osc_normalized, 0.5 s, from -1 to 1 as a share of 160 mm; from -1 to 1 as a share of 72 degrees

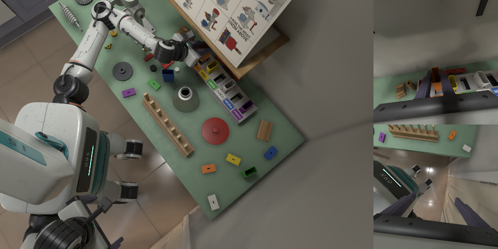R 250 -170 328, 0 0 -100, 64 -77 0, 128. L 525 497 156, 58 50 -64, 65 -76 0, 26. Camera 474 -51 1063, -1 23 -97, 100 6 0

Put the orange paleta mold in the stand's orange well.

[0.000, 0.000, 0.000, 0.000, 0.000, 0.000, -1.00, -0.002, 0.016, -0.094, 0.001, 0.001, 0.003, 0.67]
